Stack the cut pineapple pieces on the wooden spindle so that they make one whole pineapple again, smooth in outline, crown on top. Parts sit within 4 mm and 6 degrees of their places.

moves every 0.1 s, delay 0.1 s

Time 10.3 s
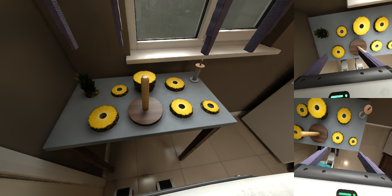C547 R559529321500600500599500514128e604481264 L463529332500600500599500514128e431480266 E491546

hold
R500498500 L500498500
R500492500e500492500 L500492500e500492500
R500485500e500484500 L500485500e500484500
R500479500e500479500 L500479500e500480500
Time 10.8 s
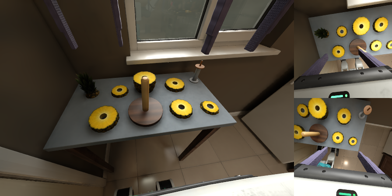C547 R559529321500600500599500514128e604481264 L463529332500600500599500514128e431480266 E491546

R500475500e498478500 L500475500e502479501
R500475500e499478500 L500475500e502479500
R500479500e500479500 L500479500e500479500
R500480500e500479500 L500479500e500479500
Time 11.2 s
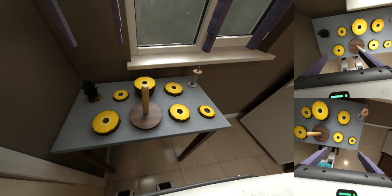C547 R559527321500600500599500514128e603481264 L463527332500600500599500514128e431480266 E491546

R500479500e500479500 L500479500e500480500
R500480500e500480500 L500480500e500480500
R500480500e500480500 L500481500e500480500
R500480500e500480500 L500480500e500480500
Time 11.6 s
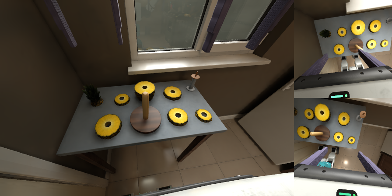C547 R559527321500600500599500514128e603481264 L463527332500600500599500514128e431480266 E491546

R500482500e501481500 L500482500e499480500
R500487500e503482500 L500487500e497480500
Le497488500
hold
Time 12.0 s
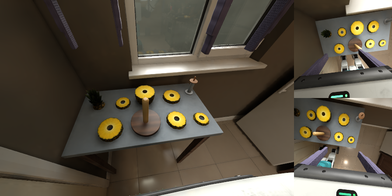C547 R559529321500600500599500514128e604481264 L463529332500600500599500514128e430480266 E491546

hold
R500499500
hold
L500499500
B492500500
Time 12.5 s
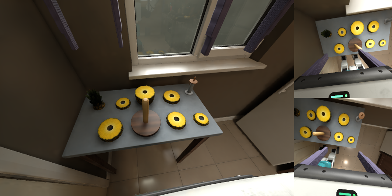C547 R559529321500600500599500514128e604481264 L463529332500600500599500514128e430480266 E491546

B477500500
B462500500
B453500500
B451500500
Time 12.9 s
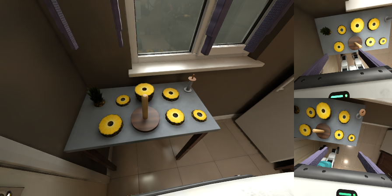C547 R559529321500600499599500514128e604481261 L463529332500600500599500514128e431480263 E491546

B458500500
B472500500
B489500499
B499500494
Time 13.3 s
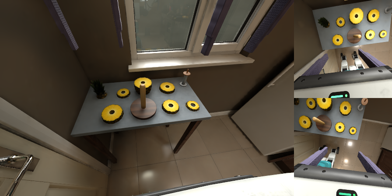C546 R559529321500600500599500514128e604481265 L463529332500600501599500514128e430480267 E491546

B502500485
B501500474
L502498498 B500500464
L502499499 B499500455
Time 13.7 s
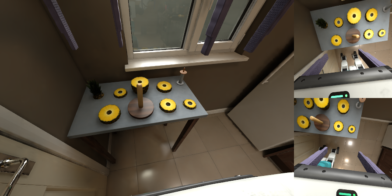C547 R559529321500600500599500514128e605481262 L463529332500600500599500514128e432480268 E491546

R501500500 B498500446
B498500438
L501500500 B498500432
R501500499 L501500500 B498500428
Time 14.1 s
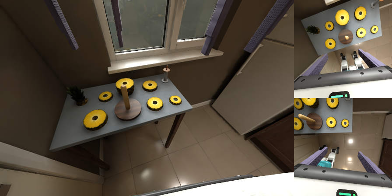C547 R559529320500600500599500514128e606481261 L463529332500600500599500514128e432480268 E491546

L501500500 B498500424
B499500422
B499500422
B498500423
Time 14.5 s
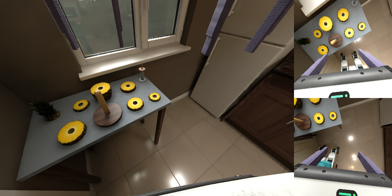C547 R559529320500600500599500514128e606481261 L463529332500600500599500514128e433480269 E491546

B498500425
B499500429
B499500435
B499500442
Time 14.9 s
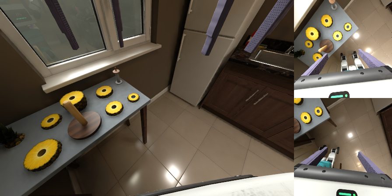C547 R559529320500600500599500514128e606481261 L463529332500600500599500514128e432480268 E491546

L499500500 B499500450
B499500459
R499500501 L499500500 B499500468
B499500479
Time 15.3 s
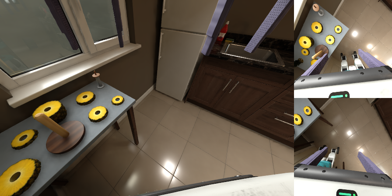C547 R559529320500600500599500514128e605481263 L463529332500600500599500514128e431480267 E491546

L499500500 B500500489
R498499500 L498500500
hold
hold
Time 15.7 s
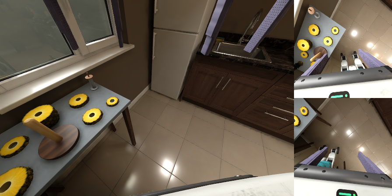C547 R559529321500600500599500514128e604481264 L463529332500600500599500514128e430480266 E491546

hold
hold
E510498
E535495
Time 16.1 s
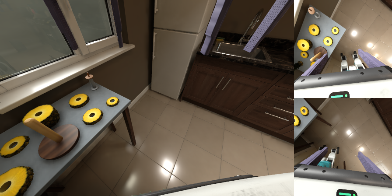C547 R559529320500600500599500514128e604481264 L463529332500600500599500514128e431480267 E492546

E568490
E598485
E615482
E615482
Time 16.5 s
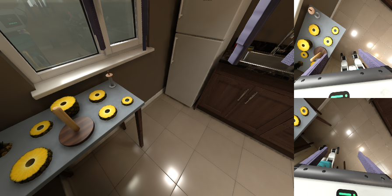C544 R583530299500600500599500484128e610482231 L495530338500600500599500484128e445481285 E509544

E597485
E563491
hold
hold
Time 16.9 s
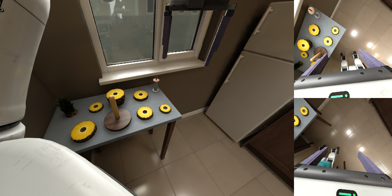C541 R604531261500600500585500448128e603483189 L538532331500600500585500448128e471483301 E531540

hold
hold
hold
hold
L495508506501495500500
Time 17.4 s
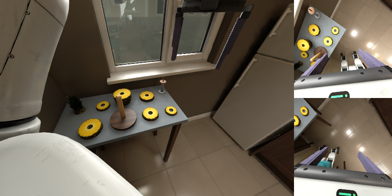C541 R605531259500600500584500446128e602483186 L540532330500600500584500446128e473483302 E533540

L489516512503490499500e481503512
L484521516504486499500e474506518
L482524519505484498500e472508519
L482525520505483498500e475509517
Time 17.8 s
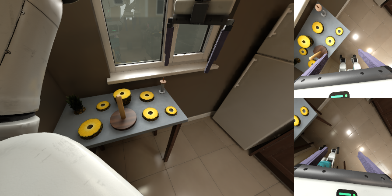C541 R605531259500600500584500446128e602483186 L534540336501600506593501463128e463485308 E533540

L482525519505482499500
L482526519505482499500
L481526520505483499500e481509511
L481525520505483499500e483511512
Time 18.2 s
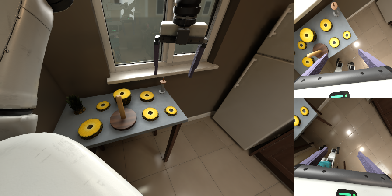C541 R605531259500600500584500446128e602483186 L526552345501599514599501490128e454488314 E533540

L481526520505483500500e486511511
L481525519506483501500e489512510
L481525519506483501500e491514511
L481525519505483501500e492515511
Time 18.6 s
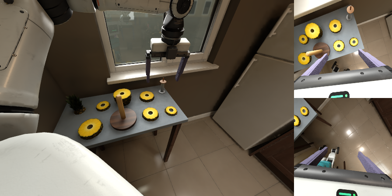C541 R605531259500600500584500446128e602483186 L518563354495597522599501516128e449493318 E533540

L480526519505483501500e495513509
L480526520505482502500e496515510
L480525519505482502500e497517511
L480525519505483502500e497519511
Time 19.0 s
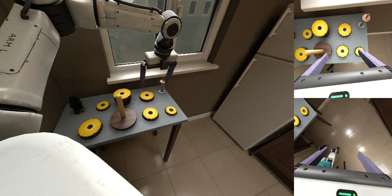C541 R605531259500600500584500446128e602483186 L509574363487596526591501542128e447500323 E533540

L479525518505483503500e500517509
L479525518504483503500e504517509
L480525518504483504500e503520509
L480525518504483504500
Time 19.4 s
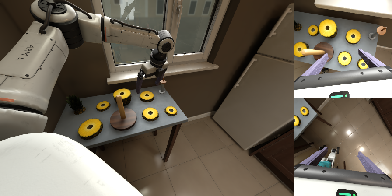C541 R605531259500600500584500446128e602483186 L500585371475593528576501565128e447509327 E533540

L479525518504483503500
L479525518504483504500e507522508
L480526517504483504500e508525508
L480526517503483504500
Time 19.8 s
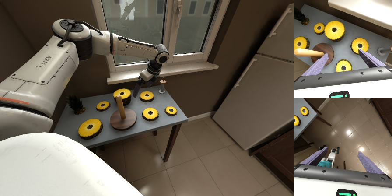C541 R605531259500600500584500446128e602483186 L492595378464590525559501581128e450515330 E533540

L480525517503483505500
L480525516503483505500
L480525516502483505500
L480524516502483505500e519532502
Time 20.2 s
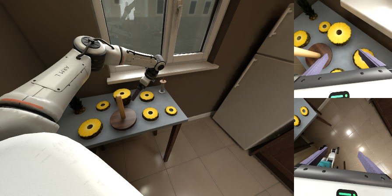C541 R605531259500600500584500446128e602483186 L482608386451586515532502595128e458528332 E533540

L481524516502484505500
L483521514502486504500
L488516510502490503500
L493508506502495502500
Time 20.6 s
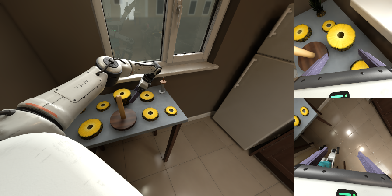C541 R605531259500600500584500446128e602483186 L475617391443582505511501599128e468542330 E533540

hold
hold
hold
L493511501
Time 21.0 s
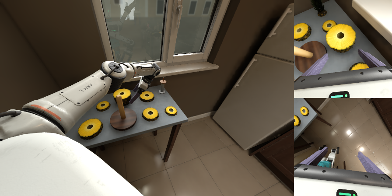C541 R605531259500600500584500446128e602483186 L474618392442582506510500599128e469543330 E533540

L484522502500500499500
L476525503
L472522503
L472513502
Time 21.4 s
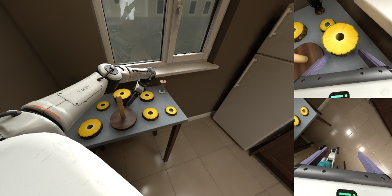C541 R605531259500600500584500446128e602483186 L465627393443582506510500599128e462547332 E533540

L475503502
L482493502
L490489501
L496492501
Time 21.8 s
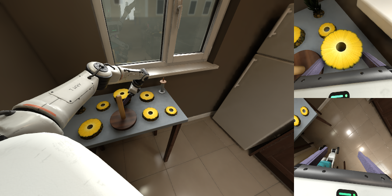C541 R605531259500600500584500446128e602483186 L456626394443582506510500599128e454544333 E533540

hold
L500500500
hold
L500500500500500500496
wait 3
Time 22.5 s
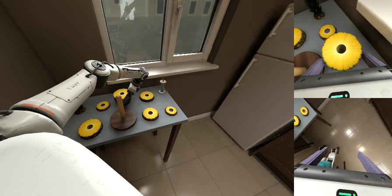C541 R605531259500600500584500446128e602483186 L456625394443582506510500599128e453543333 E533540

hold
L500500500500500500496
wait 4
L500489499
L500477496500502500500
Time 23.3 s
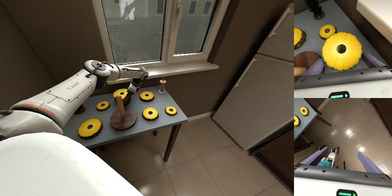C541 R605531259500600500584500446128e602483186 L456625394443582506510500599126e452543333 E533540

L501462492501505501500
L504452485501508501500
L504447481500509500500
L503448480499509500500
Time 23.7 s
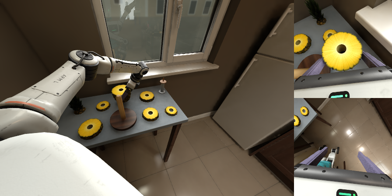C541 R605531259500600500584500446128e602483186 L457609389444582512520499598126e440530332 E533540

L503449480499510501500
L504448480500510501500e480474491
L504448478500511501500e481474489
L504450476500512501500e482478489
